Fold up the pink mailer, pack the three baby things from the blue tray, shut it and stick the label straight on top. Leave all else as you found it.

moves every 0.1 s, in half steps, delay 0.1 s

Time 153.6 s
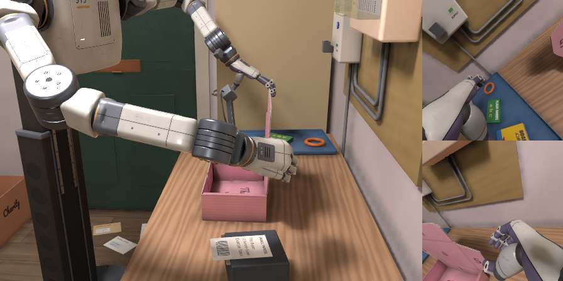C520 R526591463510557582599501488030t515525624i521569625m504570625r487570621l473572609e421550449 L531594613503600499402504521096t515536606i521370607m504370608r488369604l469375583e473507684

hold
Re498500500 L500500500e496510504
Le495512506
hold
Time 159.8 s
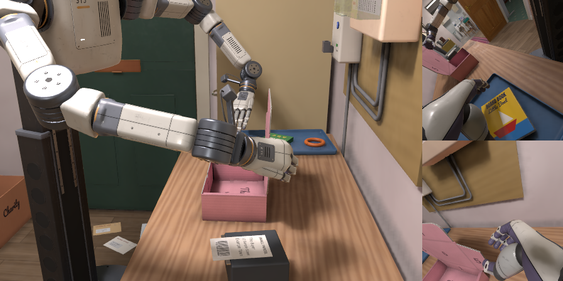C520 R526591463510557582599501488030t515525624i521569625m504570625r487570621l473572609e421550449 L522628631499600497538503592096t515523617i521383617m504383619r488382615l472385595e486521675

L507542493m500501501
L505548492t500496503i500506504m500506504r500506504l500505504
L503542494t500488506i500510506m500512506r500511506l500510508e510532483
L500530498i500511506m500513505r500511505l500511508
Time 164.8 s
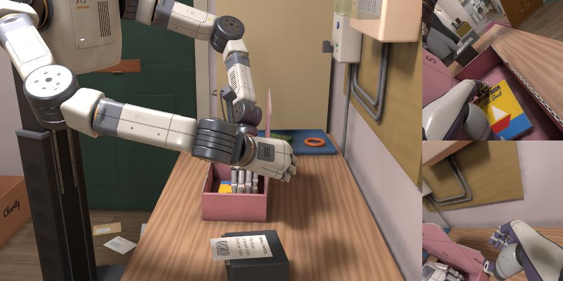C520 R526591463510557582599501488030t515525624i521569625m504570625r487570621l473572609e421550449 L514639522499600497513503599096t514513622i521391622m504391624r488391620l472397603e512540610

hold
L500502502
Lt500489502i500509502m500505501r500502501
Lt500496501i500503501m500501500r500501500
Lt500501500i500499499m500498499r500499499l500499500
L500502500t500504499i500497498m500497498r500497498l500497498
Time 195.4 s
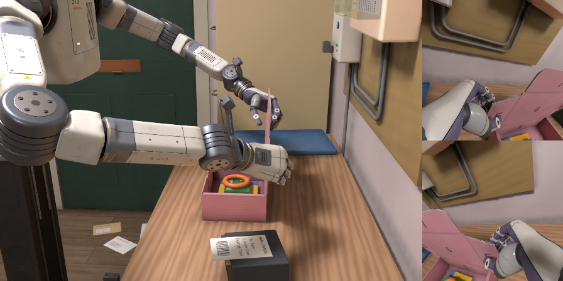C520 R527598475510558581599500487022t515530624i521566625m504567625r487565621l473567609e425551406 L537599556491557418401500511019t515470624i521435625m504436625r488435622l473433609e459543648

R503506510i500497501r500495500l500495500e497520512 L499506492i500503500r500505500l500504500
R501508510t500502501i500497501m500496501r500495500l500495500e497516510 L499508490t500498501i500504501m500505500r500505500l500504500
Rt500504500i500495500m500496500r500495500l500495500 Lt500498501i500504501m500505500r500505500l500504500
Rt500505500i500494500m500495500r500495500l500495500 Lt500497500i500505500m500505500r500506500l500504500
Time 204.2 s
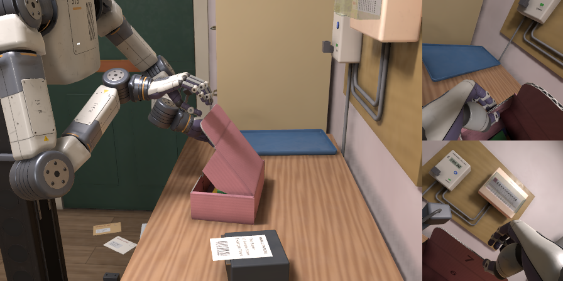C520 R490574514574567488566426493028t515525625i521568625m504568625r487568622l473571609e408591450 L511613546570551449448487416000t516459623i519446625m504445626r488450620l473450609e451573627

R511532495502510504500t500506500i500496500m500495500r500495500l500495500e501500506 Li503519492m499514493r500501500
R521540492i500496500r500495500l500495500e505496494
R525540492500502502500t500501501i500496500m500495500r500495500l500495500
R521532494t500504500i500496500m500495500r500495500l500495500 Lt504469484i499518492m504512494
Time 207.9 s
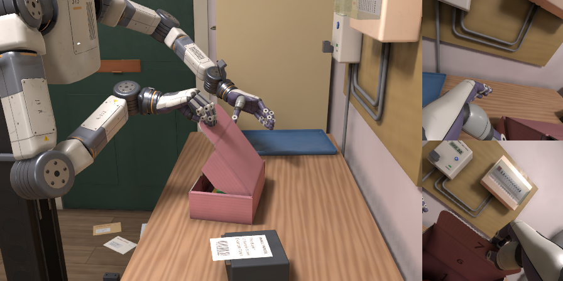C520 R495584512570569484569428489000t516542624i521554625m504553625r488552622l473552609e408591451 L529601560499559419400499501096t515512623i521396625m504394626r487393621l473399604e457535653

L525496474527526511500e582418446
L523498474529524511500e574424439
L519500474531524511500e562438438
L519500472531524511500e557452433
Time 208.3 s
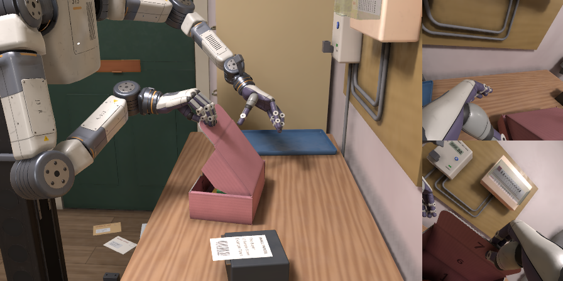C520 R495584512570569484569428489000t516542624i521554625m504553625r488552622l473552609e408592451 L533600556480570432402491519096t515512623i521396625m504394626r487393621l473399604e472520643

L521500470531524511500e546466436
L519500470529524511500e543478434
L515502469529524509500e539482431
L511502467527526507500
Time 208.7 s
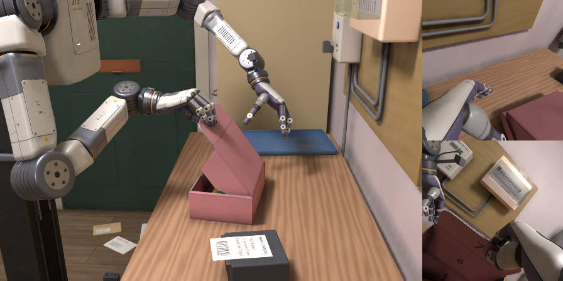C520 R495584512570570484569428489000t516542624i521554625m504553625r488552622l473552609e408592451 L537601551464580453408477532096t515512623i521396625m504394626r487393621l473399604e482513630

L503506466526528502500
L497508464522532498500
L491510463520534496500
L491512465520534496500
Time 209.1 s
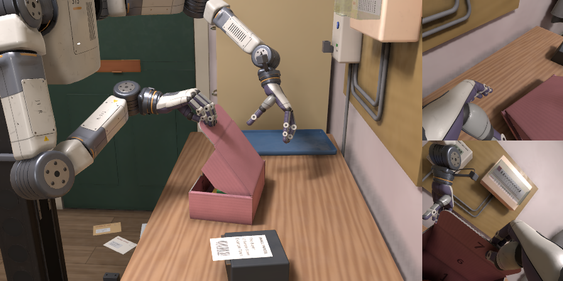C520 R495584512570569484569428489000t516542624i521554625m504553625r488552622l473552609e408592451 L537602545454586476416468545096t515512623i521396625m504394626r487393621l473399604e488511617

Rt502533482l501498499 L491512465520534496500
L489512463520534496500i500499500r500501500
L489512463520534496500
L489512465520532496500t500499500
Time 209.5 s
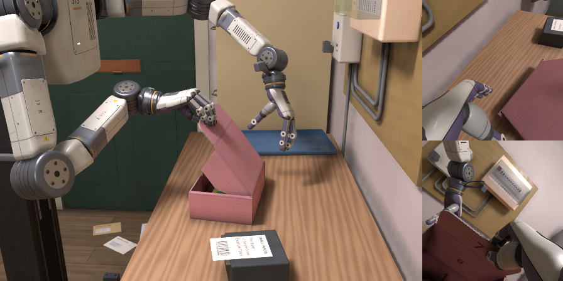C520 R495584512570570484569428489000t516542624i521554625m504553625r488552622l473552609e408592451 L536605539453588500428462559096t515512623i521395625m504394626r487393621l473399604e492512605

L489512465520532496500
R498500500500500498500 L489512465520534496500e506518438
R494504499 L489512463520534496500e502522442
R490508501500500496500 L489512463520534496500m500501499l499498499e500526440
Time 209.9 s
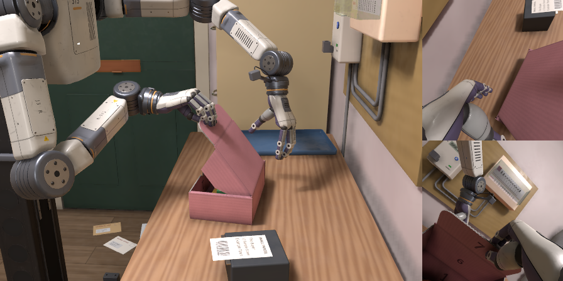C520 R495584512570569483568428489000t516542624i521554625m504553625r488552622l473552609e408591451 L534607533458588523442455568096t515511623i521395624m504394626r487394621l473399604e494514593

R482516504501502494500 L487512465520534496500e497532443
R482516504499502492500 L487514465520532496500
R486512503 L487514467520532496500
R494506499 L487514465520532496500t500499501i500502501m500501501r500502500
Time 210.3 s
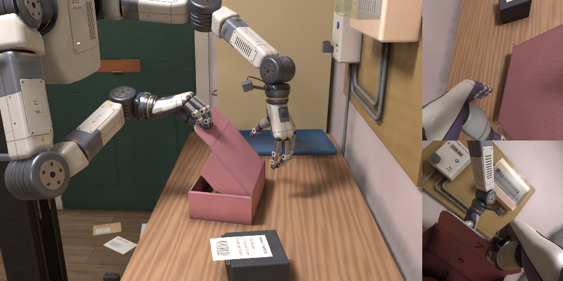C520 R492586513572567483566426489000t516542624i521554625m504553625r488552622l473552609e405591450 L532609527467584542456447572096t515511623i521395624m504395625r487394621l472398604e493520581

L484518462518530498500e486528436
L480522460512524497500t500497501i500503501m500503500r500503500l500501501e484532452
L476526458500514496500t500493502i500501500m500501500e488536479
L476526461494506495500t500498501m500502500e490536499
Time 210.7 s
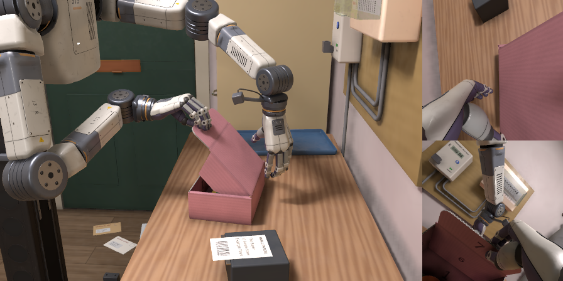C520 R491587513573566483565425490000t516542624i521554625m504553625r488552621l473551609e404592450 L529613519481578560472437573096t515510624i521398625m504397626r488397621l472398604e491525568

L478520476492500495500i500499500e497526512
L487510489492500497500i500498499e500512520
L494504497
L498502500498500500500
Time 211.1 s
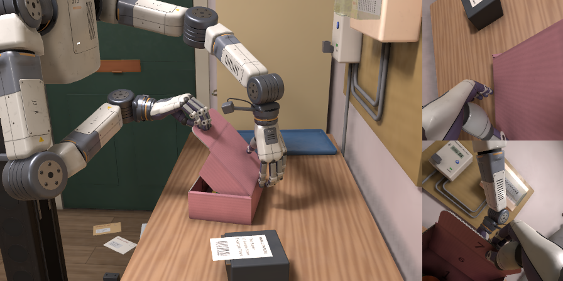C520 R491587513573566483565425490000t516542624i521554625m504553625r488552621l473551609e404591450 L525617514484580557472441575093t515507624i521400626m504398626r488398621l472399604e490530569

hold
hold
R500502500501502492500 L498500498500502500500r500501500
R500504500498504484500 L498500496500504500500
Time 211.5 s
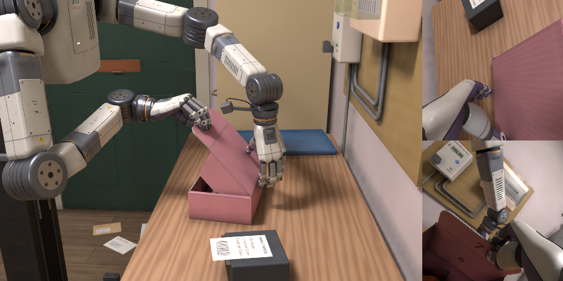C520 R491587513573566482565425490000t516542624i521554625m504553625r488552621l473551609e404591450 L525617514485581556472442576094t515508624i521399625m504398626r488398621l472399604e490530570

R498506502495506473500 L497502494500508500500
R498508502491508465500 L495502493500510500500
R498510504492506461500
R496512504492504461500t502532483 L498500496500504500500t500499500e498508502
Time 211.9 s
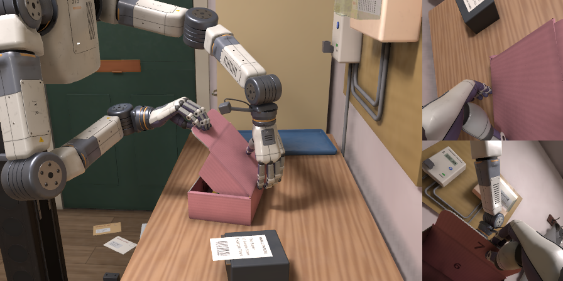C520 R491588513584549476549413492000t516542624i521554625m504553625r488553622l472553610e404592450 L524617513488581557476442578094t515508624i521399625m504398626r488398621l472399604e490530569

R494514503492502461500 Le498512502
R494516501490502461500l503495498 L500500498500502500500
R496516502490502461500 Li501500500
R498516502491500463500 L500500500
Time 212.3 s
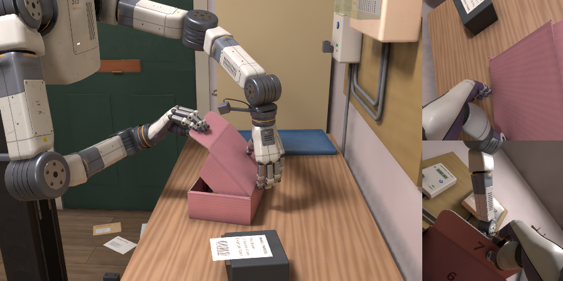C520 R490589514593527473527404498000t515542624i521554625m504553625r488553622l472555610e405592451 L524617512489581557477442578093t515507624i520399625m504398626r488398621l472399604e490532569

R498516502493500467500
R498518500495500473500 Li501501501
R500520500498502482500 L500500500502502500500
R504524498499502488500 Li501502501
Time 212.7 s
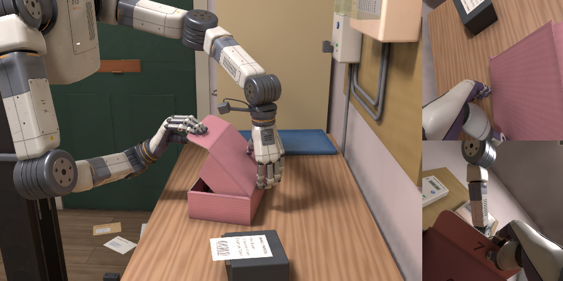C520 R489591514596504473505400504000t515542624i521554625m504553625r488553622l473556610e409592453 L524617512489582557477442578093t515507624i521398625m504398626r488398621l472399604e490532569

R508526497 Le498510500
R513528495502500496500 L502502500
R519528494502500496500 Li502503500e498514502
R521526492500500496500 L502502500500502502500
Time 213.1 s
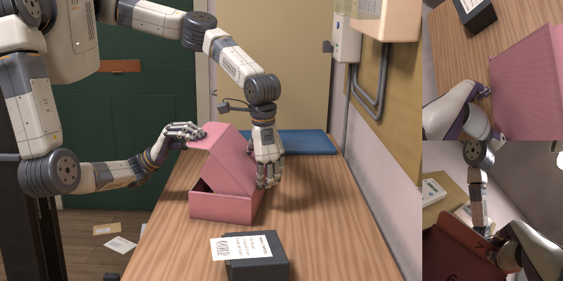C520 R489595514596497473499400506000t515542624i521554625m504554625r488553622l473553609e410592455 L524617512490581558477442578094t515507624i520397625m504398626r488398621l472399604e489533569

R521522492 Li503505501
R521520492r501494497l500499499 L496502500502502502500
R519516494502502500500
Li504507502
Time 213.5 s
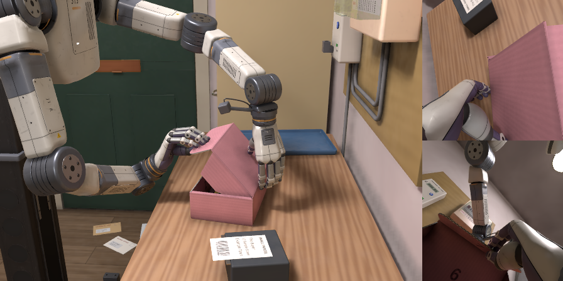C520 R491599514596494473495400506000t515542624i521554625m504554625r488553621l474550608e412592457 L525617512490581558477442578094t514507624i519396624m504398626r488398621l472399604e489534569

Rm500489495r501495498l500501501 L498504500t502501500
R515510493501500506500 Li505508502
Lt503501500i505508502
Li505508502
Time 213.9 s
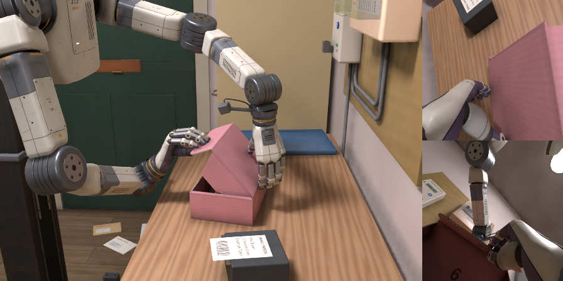C520 R491599514596492473494400506000t515542624i521555625m503555625r488553621l474551609e413592458 L525617512490581558477441578094t514507624i520397624m504398626r488398621l472399604e489534569

Li505509503
R515510493 L496502500500504504500i505510502m500501499
R517510494501502506500t504530484l499500500 L496502498t503500500i505510502m500501499e498510500
R519510492501504506500t505533482m502489495r500496498 L498504498500506504500i505511502m500501500e496516500
R523512492 L498504496500508502500e496516498
R523512492501504506500 L499502494500510502500e497514494
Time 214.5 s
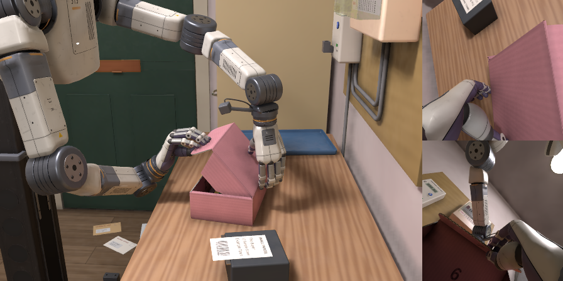C520 R492599514596492472493400507000t515542624i521555625m503555625r488554621l473551609e413592459 L525617512490581558478441578093t515507624i520398625m504399625r488398621l472399604e488535569

R521514494 L498502496i505510503
L498502496500506504500t501498501
Li505510502
hold
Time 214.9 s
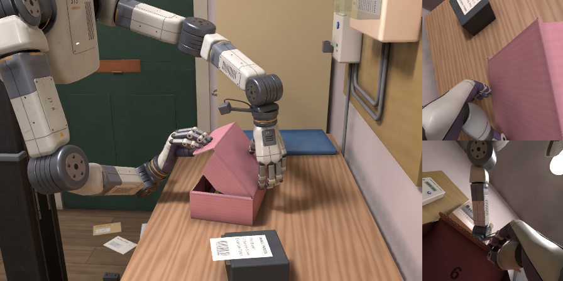C520 R493599513595491471493401507000t515543624i521556626m504557625r487554621l473551609e414592460 L526617512493580559480441578093t516508624i521399626m504400625r488398621l472399604e488537568

Lt499499500
R516512496503502508500 Lt499499500
Lt499499500
hold
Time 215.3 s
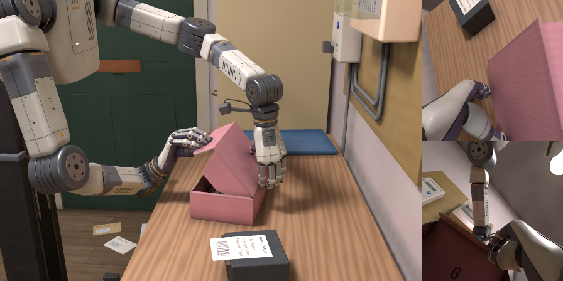C520 R493599513595491471492401507000t515543624i521556626m504557625r487554621l473551609e414592460 L526617511493580559481441578092t516507625i521400626m504400625r488398621l472399604e488537567

R517514494 L496502498i505508502e496514504
R519514494501502508500t503525488i499485494m501491496r501497499
R521516494503504508500t501509497i500495498m500497499r500499500 L498502496
R521518494505504509500t500499500i500501500m500501500r500501500l500501500 L498502496500504504500e496510496
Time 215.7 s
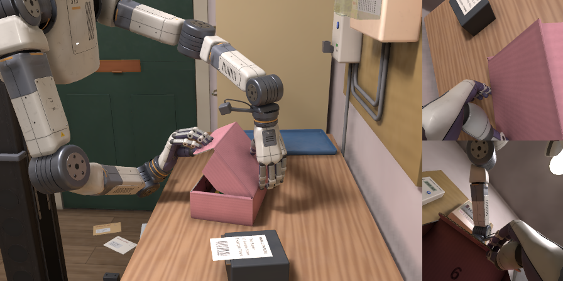C520 R493599513595491470492401507000t515543624i521556626m504557625r488555621l473551609e414593460 L526617511493580559480441578091t515506625i521400626m504400625r488398621l472399604e487538568

R515520493509502511500t500497500i500502500m500502500r500502500l500504500 L498502496t500501500e494514497
R508522497511502511500t500496499i500503499m500502499r500504499l500505500 Le496514502
R502524498511502515500t500483500i500513499m500513499r500515500l500518500 L494502499498502504500i503506501
R498528500508500519500t500480499i500514498m500512498r500514499l499516501 L492500499496498502500t500499500i503505501
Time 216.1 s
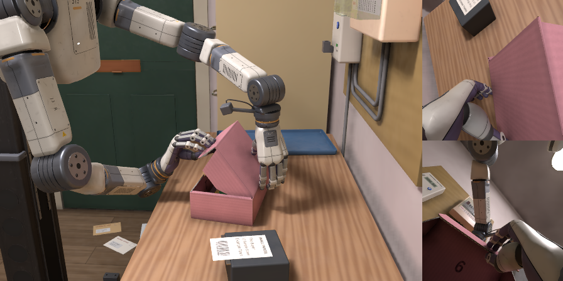C520 R495602513595495469495400503011t515538624i521563626m504564627r487560622l473555609e414593462 L527617511493580559481441578091t515508624i522402626m504400625r488398621l472399604e486540567

R496528500508500521500t500485500i499511499m500509498r501512498l500511500 L492500501494496501500i503503500
R496528500510500525500t500496500i499505499r501506498l500507500 L494502503492494499500i501500500r500501500
R496526502511502531500 L494502501492492499500t501499500i500499500l500501500
R494524501511500535500i500497500m501494499r500498501 L494504501490490499500i499499500
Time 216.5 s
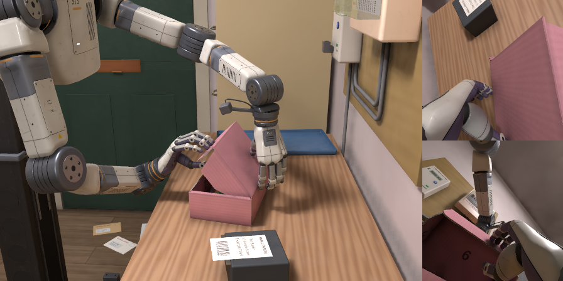C520 R494606513595506469505400498045t515520624i521579625m504581625r488576621l472570609e410594462 L526618511492582557479443580091t514507624i523403626m504400625r488398621l472399604e487541570

R494522501512500537500i501496500m501491499r500496501e475500486 L494504501490490499500t503499500
R494524501512500539500i501495500m501490499 L494506503490490499500
R494522501512500537500i501494500m500491500 L496506504490490499500t505499501i500499499
R494520501512500537500i500492500 L494508503490490499500t506498501
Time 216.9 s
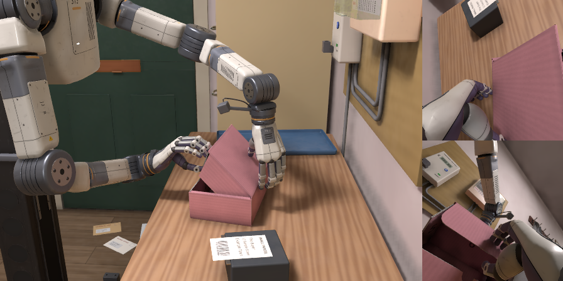C520 R491612514590532470530405490041t515521624i521579625m505575624r488573621l472574609e405594460 L525618511489586551472449581091t512507624i521401626m504400625r488399621l472400604e487542575

R496516500511500531500m499499501 L494506503492490497500
R496514500508502525500i500496501 L494506501492492497500t507498501i500499500
R500508498505502515500m500501501 L496506500494494499500t508498501
R502504498501500508500i500500501 Lt509498501
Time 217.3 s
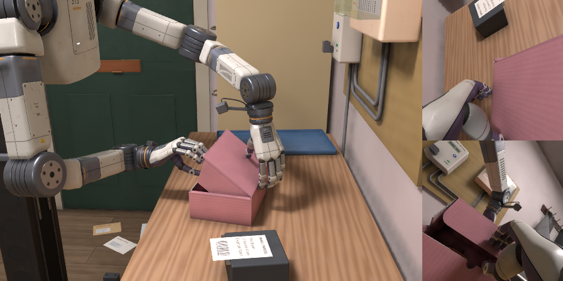C520 R489616515581551473549414483035t515521624i521570625m504571625r488573621l472574609e401594459 L524618512488588545467453582092t511507624i521400625m504400625r488399621l472400604e488543580

Ri500502501
Ri500503501 L498504500t510498501
Lt511497501
Ri500504500
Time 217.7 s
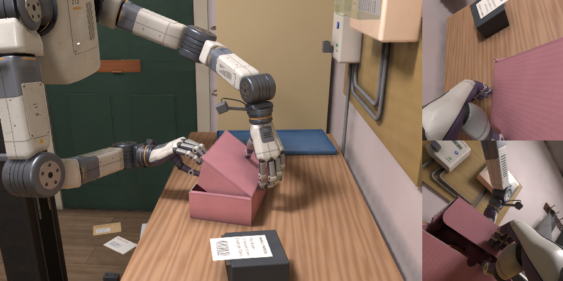C520 R489616515580554473551416483034t515522624i521570626m504571625r488573621l472574609e400594459 L524619512488589544467454582092t512507624i521400625m504400625r488399621l472400604e487543580

Ri500505500 Lt511497501
R500500498501500506500 Lt512498501
R498498500505500513500t500499501i500505501m500501501 L494504499498494498500
R496498502506500519500i500505501 L492506501496492498500t512497501
R492502501508500523500i500505500 L490506503492488497500
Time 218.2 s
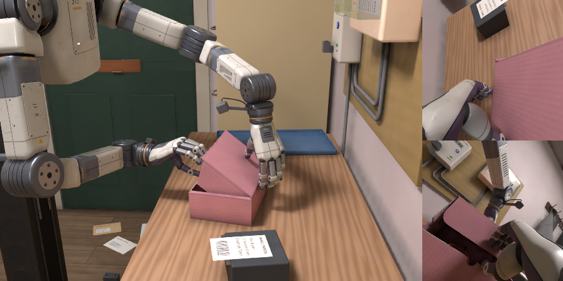C520 R488616515578557474554418482035t515522624i521571625m504572625r488573621l472574609e399594459 L524618512487589544466454582092t514507624i521400625m504400625r488399621l472400604e488543581

R492508503508500521500i500505500m500501500 L487508505490486495500t512497501
R494518503506500517500 L487510505486484495500
R496524504503500512500 L488514503486482495500
R494528503503500508500m500503501 L488514503485482493500t513497501
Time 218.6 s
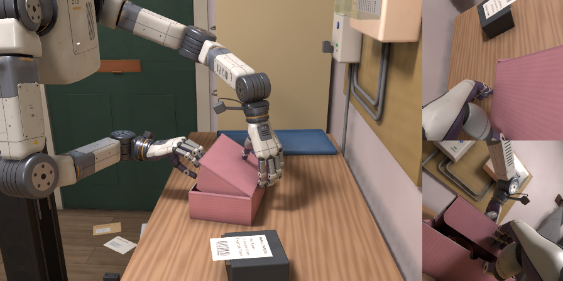C520 R486618516570567477564426478036t515521625i521574625m504570625r488573621l472574609e397595459 L523618512487591539459460582092t513507624i521400625m504400625r488399621l472400604e487544585

R489520505m500505501 L486514503485480491500
R479506508502498504500 L484516502483480490500t514496501
R473494509i500501501m500506501e490498497 L484518502481480490500
R471488509i500501501m500506501 L484518500481480488500
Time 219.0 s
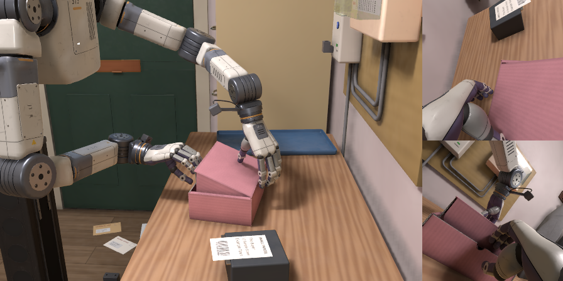C520 R483622517568570478567429478036t515521625i521575625m504569625r488573621l472574609e394595460 L522620512488595529448470580094t514509624i521400625m504400625r488399621l472400604e486547592

R477490508m500505501 L486518501481480486500t512494501
R485494505i500502500m500499500 L488516501481482486500t509494501
Ri500498499 L490514501481488486500t505495501
Rm500497499 L492514501483492486500t502496501
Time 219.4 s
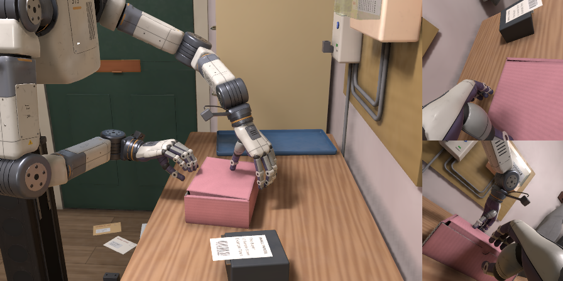C520 R478620518567571478567429478039t515521625i521575626m504575626r488573621l472574609e392594459 L520622512494598517436483575092t523507624i521400625m504400625r488399621l472400604e483551599

R500500502i500497500 L494512499487494491500t501496501
L496512502491496493500t501496501e493510513
Lt501495501
Lt501495501
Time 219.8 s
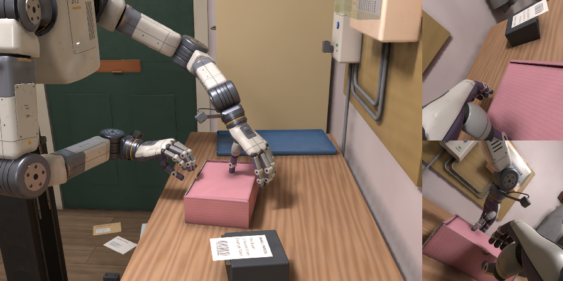C520 R477620519567571478567429478036t515521625i521572626m504572625r488573621l472574609e392595460 L519622511500600508433494574093t519508624i521400625m504400625r488399621l472400604e481553603

Lt501494502
Lt501494502
Lt501494502
Lt501494501
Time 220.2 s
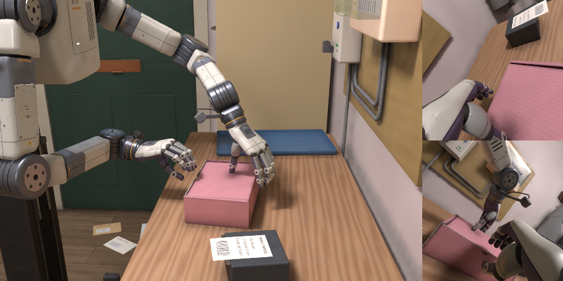C520 R477620518567571478567429478036t515521625i521572626m504572625r488573621l472574609e392595459 L519622511500600508433494574092t517508625i521400625m504400625r488399621l472400604e481553603

L500516504t500494501
R500500496t500505499i500496499m500495500r499496500l501496500 L500512504
R494500479498500498500 L503498506
R484498456499498494500t500505499m501500500r500496500 L509480509t500491500i500506500m500506500r500507500l500497499
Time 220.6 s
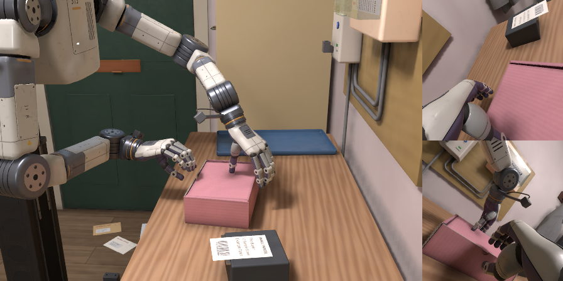C520 R477620518567571478567429478034t515522625i521570625m504571625r488572621l472573609e392595459 L519622511500600508433494574092t516507624i521400625m504400625r488399621l472400604e481553603

R471496427497496490500t501512497i500494499m500499499 L512460517496504498500t498488500i500512500m500512500r500513500l500502502
R459494402497494488500t500502500i500500501m500499500 L513446527496512500500t498491499i500512500m500512500r500512500
R452494391497494488500t501508498i500497499m500495499e469450386 L510452547496522500500t499490499i500512500m500512500r500512500l500505503
R452494389495494485500t500498501i500501500m500500501e474442389 L508466563494532501500t500489500i500512500m500512500r500512500l500508503
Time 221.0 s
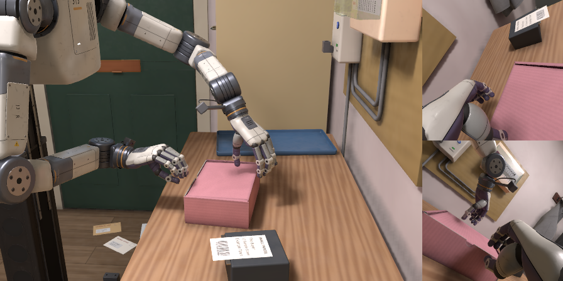C520 R472619505572566479563425481020t516532623i521565625m504568625r488568621l473570609e387590445 L521616515501600506435495576068t515495625i521411625m504411625r488411621l472401605e482549608

R458494390495494485500t499495502i500502501m500501501 L507478575494538503500t500488500i500512500m500512500r500512500l500509504
R464496388495492485500t499493502 L511480577494540503500t500490500i500512500m500512500r500512500l500513502
R485500384497490486500 L513480576496540502500t500491500i500505500m500505500r500505500l500511500
R503508384497490486500 L515486570496538502500t500498500i500504500m500505500r500504500l500510499
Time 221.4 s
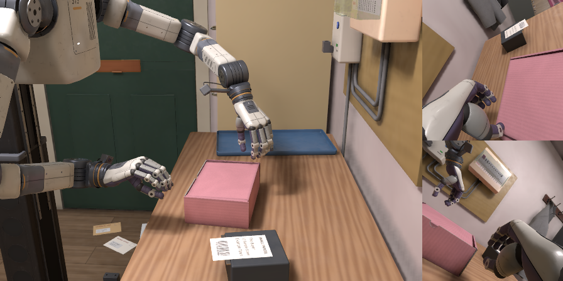C520 R464618482579558481557419486025t515528625i521567626m504568625r488568621l473570609e382578424 L522610529501600502456498590040t515481624i521427626m504426625r488426621l473414610e480541622

R517512381497488486500 L522492564498538502500t500498500l500509500
R523512384497486486500 L529502559498540502500i500503500m500501500
R527510382497486486500 L533506557500542502500t501490498i500506499m500502499
R527512382497488486500e522458464 L533508553500540500500t500497500i500502500m500501500
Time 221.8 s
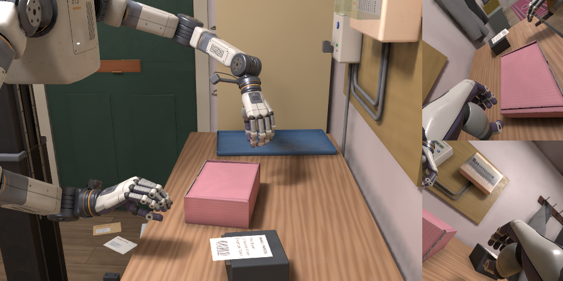C520 R466619461585551487550414491026t515527625i521568626m504568626r488568621l473570609e383564410 L525607540500600500478500597032t515478624i521430626m504430625r488430621l473426609e478538629

R527512382497488486500e525466472 L533504553500540500500t500501500i500498500
R529512388499488486500 L531506553500540500500
R542512418499490490500 L530506547500536500500m500499500
R553514447499494494500 L524506540500530500500
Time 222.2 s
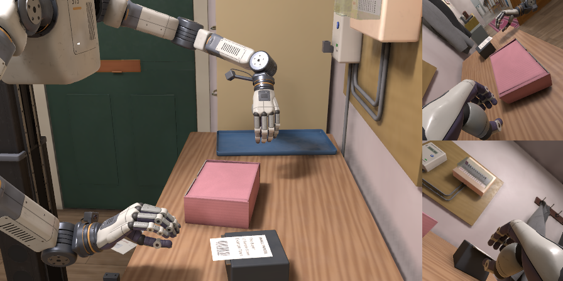C520 R473621435591540496540409498026t515526625i521568626m504568626r488568621l473570609e388557404 L533609553500600500509500600028t515475624i521431625m504431625r488430621l473428610e478540627

R548512477 L516504524500518500500
R535508493 L507502513502508498500
R516504502500500500500
R506500503
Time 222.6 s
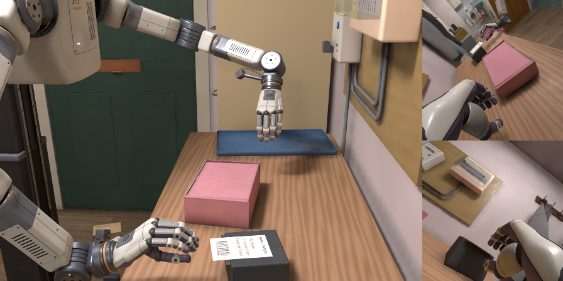C520 R481623428593538498538407499026t515526625i521568626m504568626r488568621l473570609e392560405 L536610559500600499523501597030t515476624i521431625m504430625r488430621l473428610e480541624

L500500500500500500500
hold
hold
R510500501
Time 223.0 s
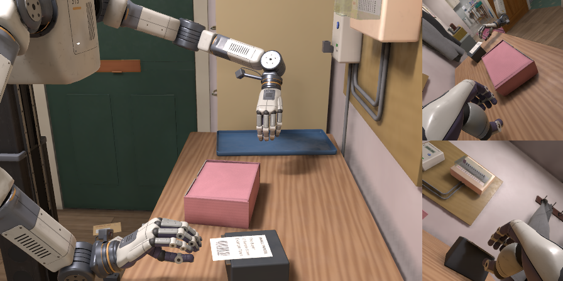C520 R483623429593538498538407499026t515526625i521568626m504568626r488568621l473570609e393560406 L536609559501600500524500597030t515476624i521431625m504430625r488430621l473428610e480540624

R522500502t500502500i500498500m500499500r500497500l500497500
R538500502t500507499i500496499m500498499
R546500502t500506500i500494500m500495500r500497500l500496500
R542500502t500505500i500494500m500495500r500496500l500495500
